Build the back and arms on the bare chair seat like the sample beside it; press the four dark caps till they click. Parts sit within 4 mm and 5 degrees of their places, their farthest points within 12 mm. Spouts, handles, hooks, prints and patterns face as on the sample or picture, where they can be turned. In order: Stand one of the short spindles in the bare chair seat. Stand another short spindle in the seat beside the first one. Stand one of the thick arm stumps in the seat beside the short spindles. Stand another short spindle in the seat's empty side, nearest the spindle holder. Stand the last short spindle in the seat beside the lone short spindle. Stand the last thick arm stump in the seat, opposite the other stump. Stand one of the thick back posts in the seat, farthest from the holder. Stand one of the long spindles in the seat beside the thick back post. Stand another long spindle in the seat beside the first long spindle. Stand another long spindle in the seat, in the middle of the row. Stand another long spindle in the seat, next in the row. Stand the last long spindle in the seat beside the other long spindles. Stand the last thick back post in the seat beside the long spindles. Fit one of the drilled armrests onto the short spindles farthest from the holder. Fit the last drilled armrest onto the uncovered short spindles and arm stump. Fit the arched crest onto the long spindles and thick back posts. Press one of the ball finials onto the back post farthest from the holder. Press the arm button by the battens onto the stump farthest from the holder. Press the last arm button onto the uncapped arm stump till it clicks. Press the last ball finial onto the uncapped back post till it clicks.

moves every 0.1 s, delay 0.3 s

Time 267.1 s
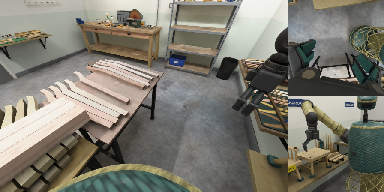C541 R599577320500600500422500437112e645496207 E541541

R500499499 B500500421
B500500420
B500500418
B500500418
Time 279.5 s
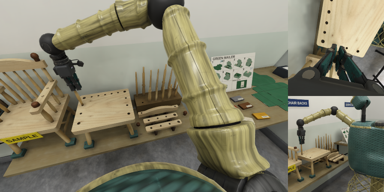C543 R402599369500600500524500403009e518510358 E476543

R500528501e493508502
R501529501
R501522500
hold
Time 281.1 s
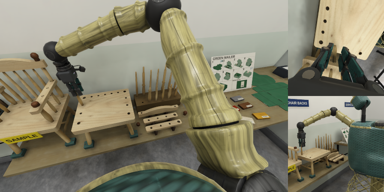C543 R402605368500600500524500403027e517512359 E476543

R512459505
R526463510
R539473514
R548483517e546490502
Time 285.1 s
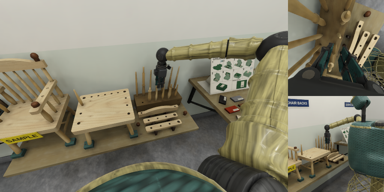C543 R530628416500600501524501403027e626538349 E476543

R499515500
R500519500
R500518500
R500515500
R499512499
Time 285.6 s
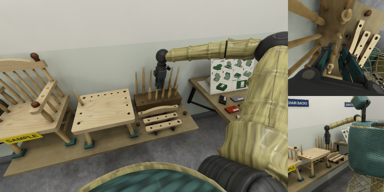C543 R530633416500600500524500403027e625540351 E476543

R500506499
hold
hold
R499499499500499500473
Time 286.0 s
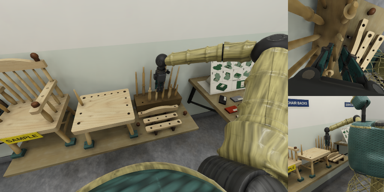C543 R530639416500600499524499403027e624542352 E476543

R499500500
hold
hold
R500498499
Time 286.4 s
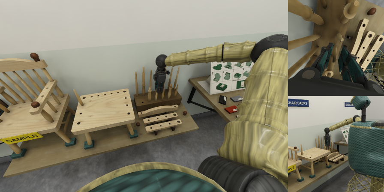C543 R530639416500600500525500403015e624542352 E476543

R500488499
R499476499
R498464496
R497457491
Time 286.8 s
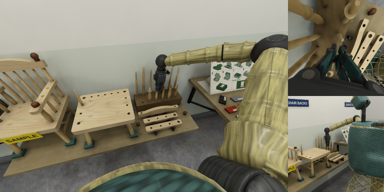C543 R530638416500600499525499403009e624541351 E476543

R493456480
R487459470
R479464466
R471468466
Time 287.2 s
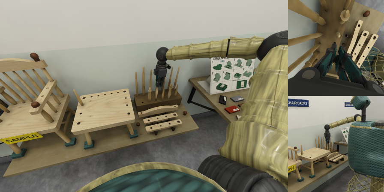C543 R530622413500600500525500403009e627536347 E476543

R466472469
R461474472
R457477474e473479509
R455479476500501500500e469479510
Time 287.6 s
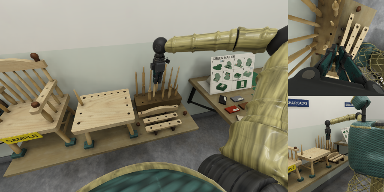C543 R520607399500600500525500403009e624527345 E476543

R454480479
R452481480
R450482481
R450484482
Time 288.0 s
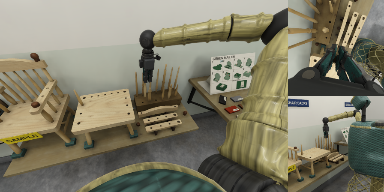C543 R501597388501600500524500403009e611517349 E476543

R451484482
R451485482
R450487483
R449488482
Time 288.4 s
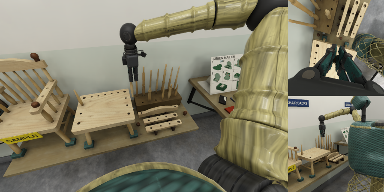C543 R479589379501600500524500403009e592507352 E476543

R449489482
R450491482
R450492482
R449494482
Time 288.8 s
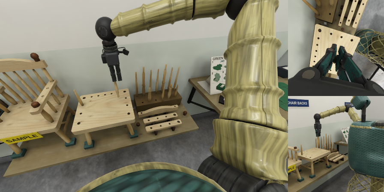C543 R457583371501600500524500403009e571500354 E476543

R449497481
R450500481
R451504480
R452509480
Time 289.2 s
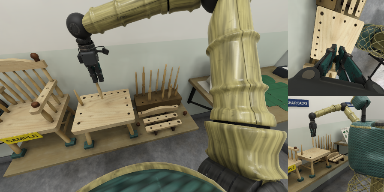C543 R434580363501600500524499403009e549497354 E476543

R458519482
R468526486
R482526492
R494521497
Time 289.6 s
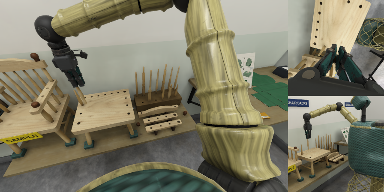C543 R413583354501600500524499403009e528498352 E476543

R500514499
R500508500
R500503500
hold
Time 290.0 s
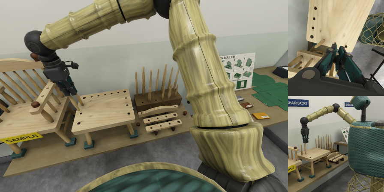C543 R406594351500600500524499403009e521502353 E476543

hold
hold
hold
R501504501
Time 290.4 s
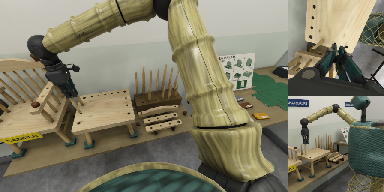C543 R406595351500600500524500403009e521502354 E476543

R502507501
R501509500e498500499
R500509499
R499510499
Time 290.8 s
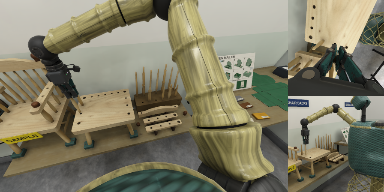C543 R406597351500600500524500403009e521503354 E476543

R500512500
R500516500
R501523500
R501527501
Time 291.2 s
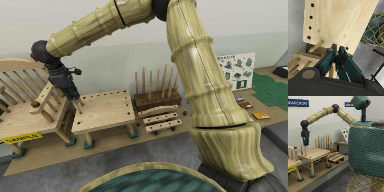C543 R406600351500600500524500403009e520504354 E476543

R501527502
R501521502
hold
hold
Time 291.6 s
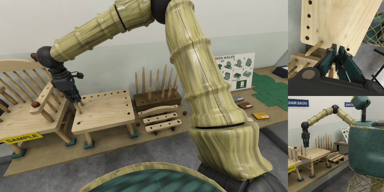C543 R406606352498600500524500403009e520506356 E476543

R501510500
R500503499500500497518
R499501499
hold
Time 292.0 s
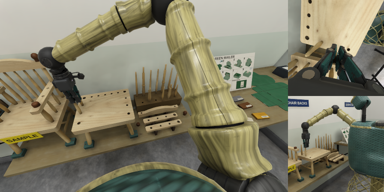C543 R406605352498600500524500403009e520506356 E476543

hold
R500497500
R500488500
R501476500
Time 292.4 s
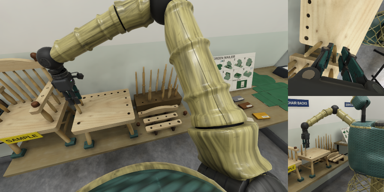C543 R406606351500600500524500403027e519506356 E476543

R505465503
R511460506
R523463513
R536472520e539488499
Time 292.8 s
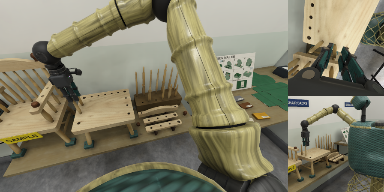C543 R407596352500600500524500403027e523503354 E476543

R544483524
R547492526
R547499526
R547503527
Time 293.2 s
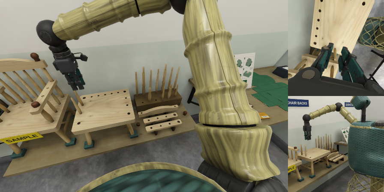C543 R421584360499600500524500403027e539498354 E476543

R548507526
R548509526
R547511526
R547512525
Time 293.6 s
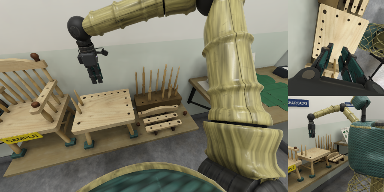C543 R443584372499600500524500403027e560501356 E476543

R546513525
R546514525
R546515525
R545516525
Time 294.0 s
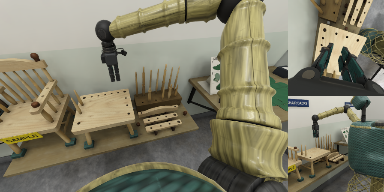C543 R464590383499600500524500403027e579507357 E476543

R544517525
R544518525
R544520524
R543522524
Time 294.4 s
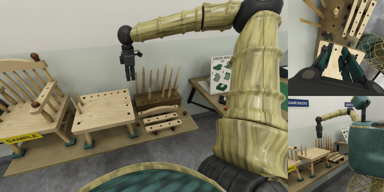C543 R484597395499600500524500403027e596515356 E476543

R542525523
R540527522
R534532519
R526535515
